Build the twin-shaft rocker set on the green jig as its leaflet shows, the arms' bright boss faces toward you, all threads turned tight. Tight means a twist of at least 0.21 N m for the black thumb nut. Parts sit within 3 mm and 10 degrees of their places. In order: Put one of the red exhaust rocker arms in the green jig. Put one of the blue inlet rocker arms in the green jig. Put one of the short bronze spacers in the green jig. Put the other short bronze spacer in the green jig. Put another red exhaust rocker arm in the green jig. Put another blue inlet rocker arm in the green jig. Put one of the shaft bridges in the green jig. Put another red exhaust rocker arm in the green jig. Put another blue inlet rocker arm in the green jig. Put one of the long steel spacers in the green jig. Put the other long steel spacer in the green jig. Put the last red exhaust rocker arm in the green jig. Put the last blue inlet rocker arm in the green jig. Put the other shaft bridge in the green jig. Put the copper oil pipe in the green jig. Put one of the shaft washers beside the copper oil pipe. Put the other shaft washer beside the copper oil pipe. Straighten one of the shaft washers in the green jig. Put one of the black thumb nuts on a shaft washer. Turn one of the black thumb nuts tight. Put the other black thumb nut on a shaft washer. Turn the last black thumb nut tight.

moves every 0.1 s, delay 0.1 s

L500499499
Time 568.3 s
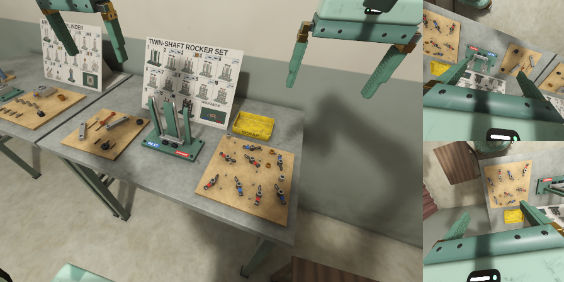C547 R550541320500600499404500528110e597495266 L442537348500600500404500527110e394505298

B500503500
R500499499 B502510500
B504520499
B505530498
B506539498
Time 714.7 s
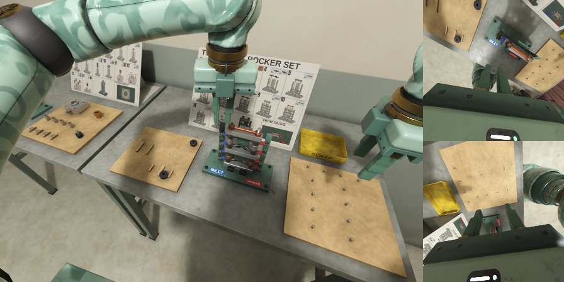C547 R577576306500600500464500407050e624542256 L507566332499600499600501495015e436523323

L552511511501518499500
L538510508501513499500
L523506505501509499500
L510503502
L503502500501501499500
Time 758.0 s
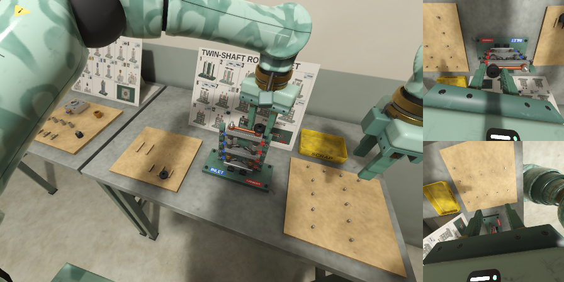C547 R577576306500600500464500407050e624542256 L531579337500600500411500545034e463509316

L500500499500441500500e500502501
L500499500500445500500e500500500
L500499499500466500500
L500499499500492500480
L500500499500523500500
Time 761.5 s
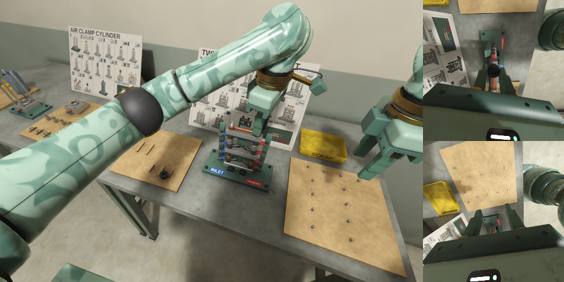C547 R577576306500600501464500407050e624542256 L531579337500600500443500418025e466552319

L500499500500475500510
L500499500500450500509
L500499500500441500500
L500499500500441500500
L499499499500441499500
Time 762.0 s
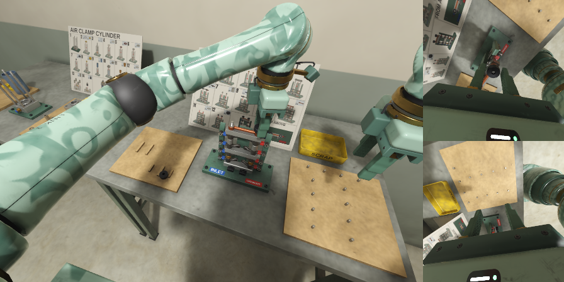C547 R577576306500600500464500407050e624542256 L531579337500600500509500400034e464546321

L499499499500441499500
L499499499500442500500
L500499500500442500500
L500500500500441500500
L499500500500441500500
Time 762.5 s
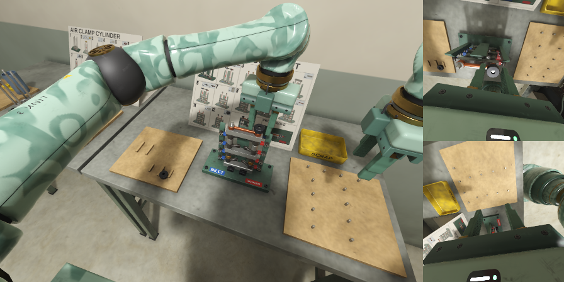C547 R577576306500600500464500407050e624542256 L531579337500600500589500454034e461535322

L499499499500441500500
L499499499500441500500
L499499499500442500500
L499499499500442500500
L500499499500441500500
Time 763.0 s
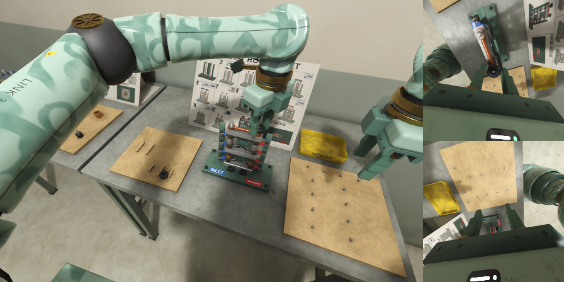C547 R577576306500600500464500407050e624542256 L531579337500600500573500568034e460525321

L500499499500441500500
L500499499500441500500
L499499500500441500500
L499499500500441500500
L500499499500442500500
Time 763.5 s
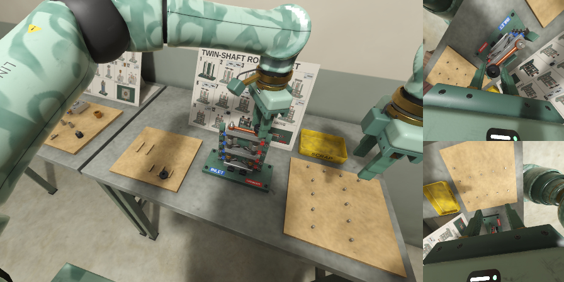C547 R577576306500600500464500407050e624542256 L531579337500600500470500595034e461516319

L500499499500442500500
L500499499500441500500e502490495
L499499499500441500500e502497499
L500500500500441500500e501500500
L500500500500441500500e500500500
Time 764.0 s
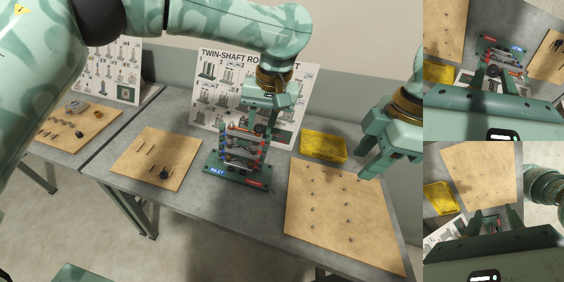C547 R577576306500600500464500407050e624542256 L531579337500600500403500526034e463509316

L500500499500445500500e499502501
L500499499500466500500
L500499500500492500481
L500499500500523500500
L499500499500547500500
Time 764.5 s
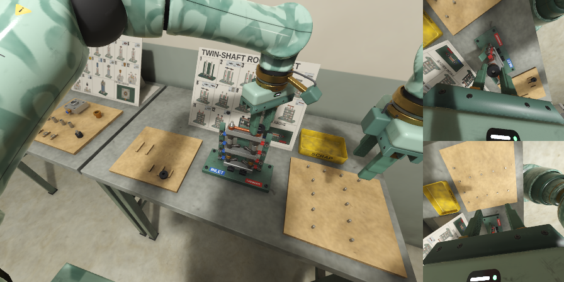C547 R577576306500600500464500407050e624542256 L531579337500600500409500459026e463509316

L499500499500557499500
L499500499500558499500
L499500499500558500500
L500500499500558500500
L500500499500558499500
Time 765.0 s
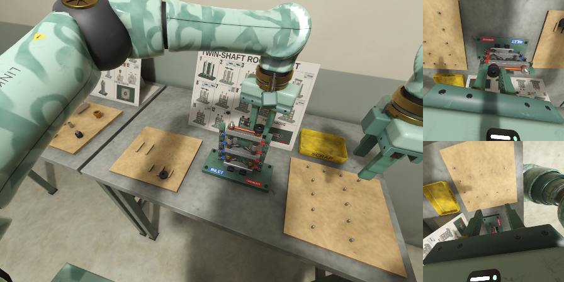C547 R577576306500600500464500407050e624542255 L531579337500600500413500550025e461519319

L500500499500558499500
L500499499500558500500
L500499499500558500500
L500499499500558500500
L500499499500558500500
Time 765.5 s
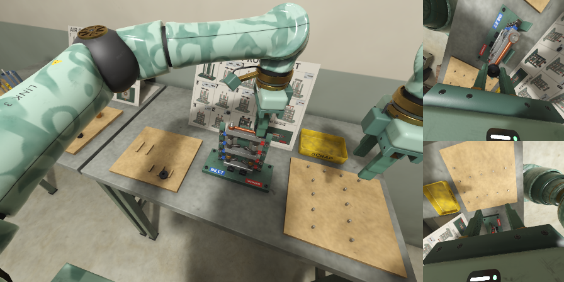C547 R577576306500600500464500407050e624542255 L531579337500600500516500599025e460529321

L500499499500558500500
L500499499500558500500
L500499499500558500500
L500499499500558500500
L501499499500558500500e507520497
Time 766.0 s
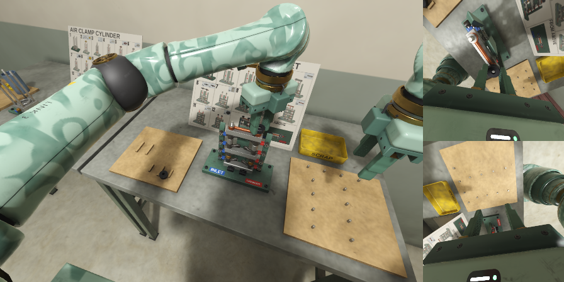C547 R577576306500600500464500407050e624542255 L531579337500600500591500542025e461539322

L501499499500558500500
L501499499500558500500
L501499499500559500500e503505499
L500499499500559500500e501499500
L500499499500559500500e501500500
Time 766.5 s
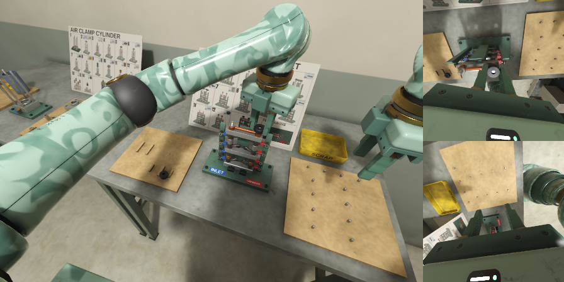C547 R577576306500600500464500407050e624542256 L531579337500600500572500431025e464547321

L500499499500559500500e501501500
L500499499500555500500e501500500
L500499499500535500500
L500499499500514500500
hold
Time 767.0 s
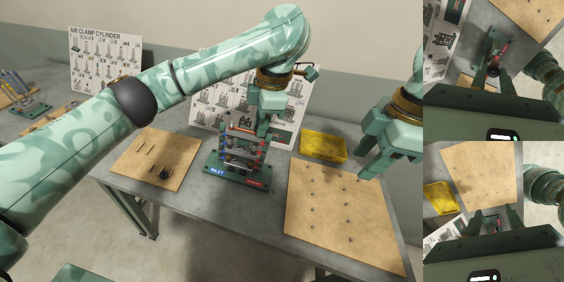C547 R577576306500600500464500407050e624542256 L531579337500600500497500400027e464547320

hold
L500499499500513500500
L500499499500524500500
L500499499500518500500
hold
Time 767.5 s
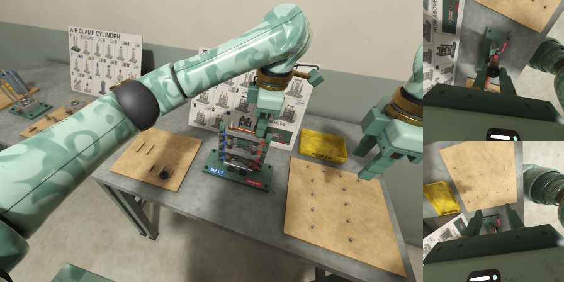C547 R577576306500600500464500407050e624542256 L531579337500600500475500403027e465548320

L499499500500501500500
hold
hold
L499499500500516500500
L499499500500529500500
L500499500500521500500
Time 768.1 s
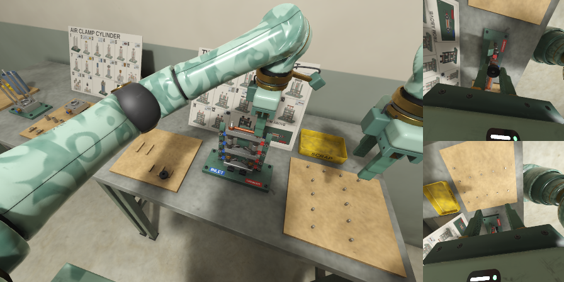C547 R577576306500600500464500407050e624542256 L531579337500600500458500409026e465550320

hold
hold
hold
hold
L500499500501518500500
L500499500501531500500
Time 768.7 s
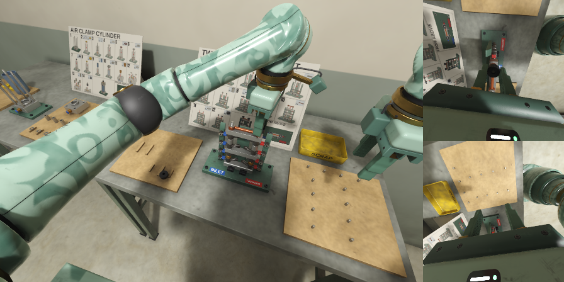C547 R577576306500600501464500407050e624542256 L531579337500600500446500416026e466551319

L500499500500523500500
hold
L500499500500503500500
hold
hold
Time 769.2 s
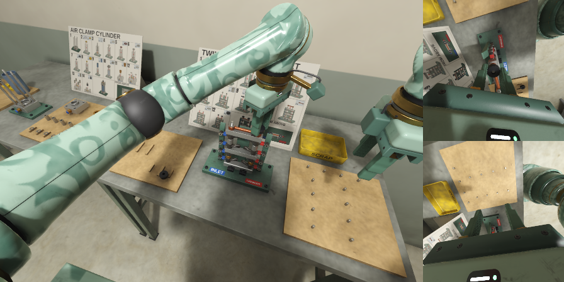C547 R577576306500600501464500407050e624542256 L531579337500600500426500432027e467553319

L500499500500501500510
L500499500500501500509
hold
L500500499
L500496499
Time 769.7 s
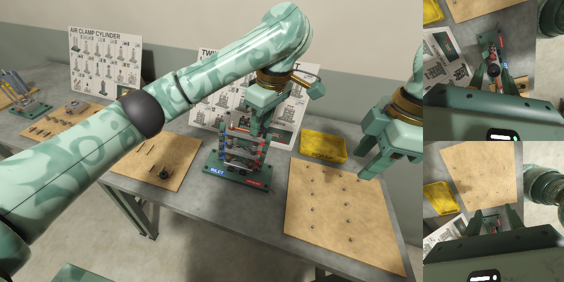C547 R577576306500600500464500407050e624542256 L531579337500600499426500433036e467552319

L500489499
L498480499500496500500
L495472498500489500500
L489474496500477500500
L482485494500463500500
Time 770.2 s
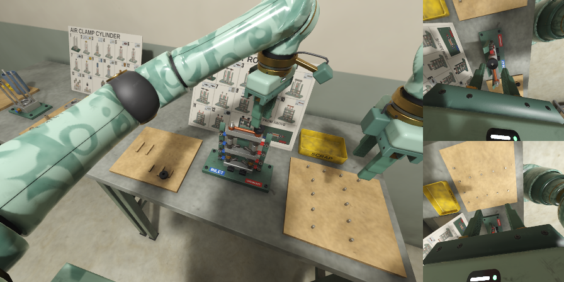C547 R577576306500600500464500407050e624542256 L530570336500600500434500425036e466545320

L477495493500453500500
L475501492500449500500e468486506
L474504492500448500500
L473507492499447500500
L472510493499447500508
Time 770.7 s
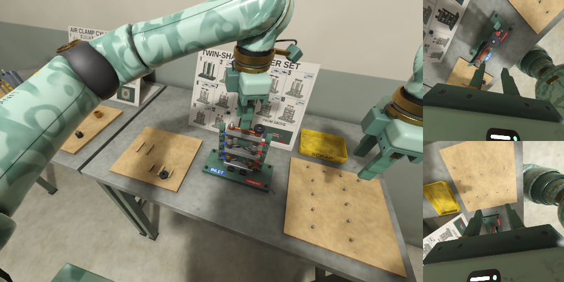C547 R577576306500600500464500407050e624542256 L517569333500600501518501402036e450534324

L470515495499447500500
L468519496500447500500
L465523497500448500500
L464526498499448500500
L463530499499448500500
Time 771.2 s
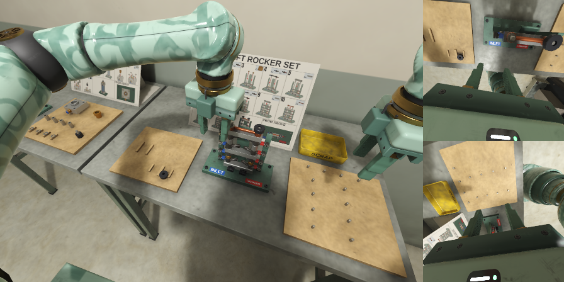C547 R577576306500600500464500407050e624542256 L500579331501600501593500462044e430530323

L462533500499448501500
L461535500500448501500
L459537501500448500500
L458539502500448500500
L460539502500450500500
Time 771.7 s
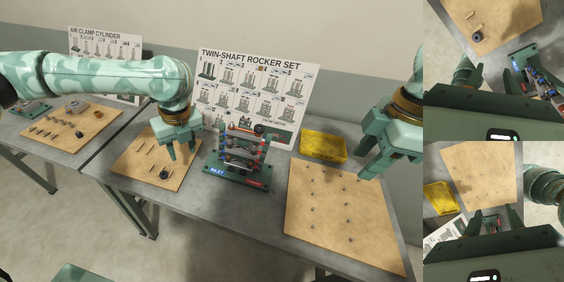C547 R577576306500600500464500407050e624542256 L481596331500600500587499549044e410534317

L464536502500454500500
L470529502500463501500
L480519501500476501500
L489510500500487500500
L496503500500495500500
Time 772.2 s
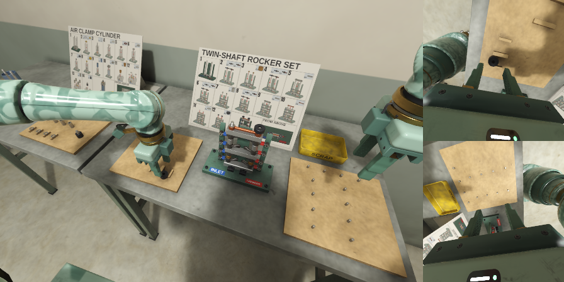C547 R577576306500600500464500407050e624542256 L464613333500600500530500595044e397541310

hold
hold
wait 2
L500504499500500500492
L500510499
L500517500
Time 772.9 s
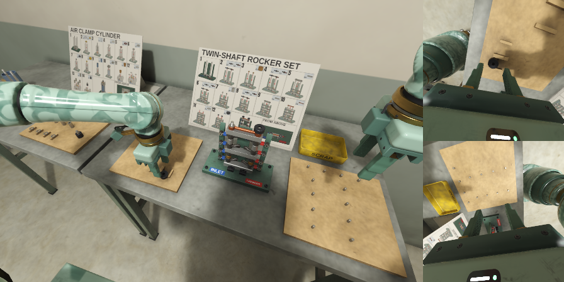C547 R577576306500600500464500407050e624542256 L463615333500600500526500597038e396542309

L500520500
L499517499
L500512499
L500506499
hold
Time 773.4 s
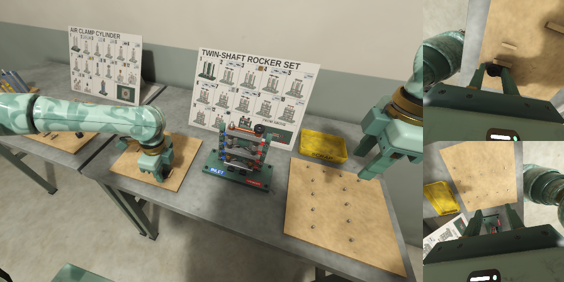C547 R577576306500600500464500407050e624542256 L463624333500600500525500597036e398546310

hold
L500500500500500500479
hold
hold
hold
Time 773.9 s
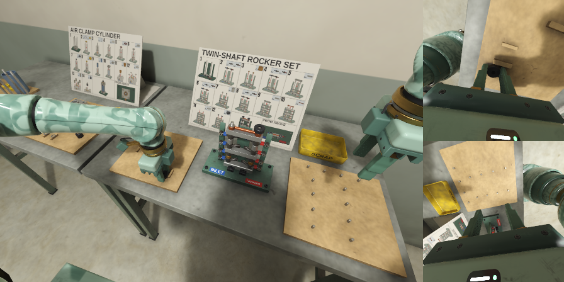C547 R577576306500600500464500407050e624542256 L463625333500600500525500597026e398546310

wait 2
L500493500
L500485500500499500500
L502471500500496500500
L506459501500489500500
L515453504500474500500
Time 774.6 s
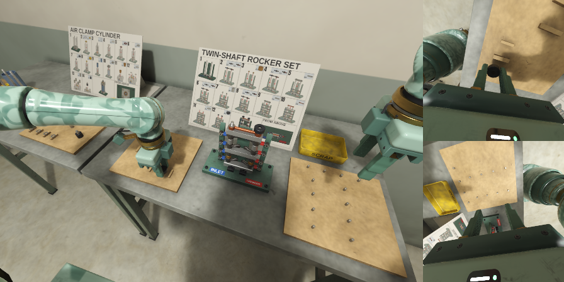C547 R577576306500600500464500407050e624542256 L463615333500600500521500598026e397543309

L523453507500459501500
L527454509500452501500
L528455509500451500500
L529457509500450500500
L531459509500449500500
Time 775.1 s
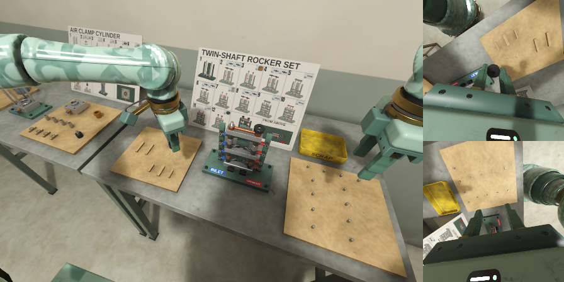C547 R577576306500600500464500407050e624542256 L476590337500600500444500583026e406527315

L534465509500449500500
L537470509500450500500
L540477509500450500500e543468500
L542483510501451500500
L543490510501454500500
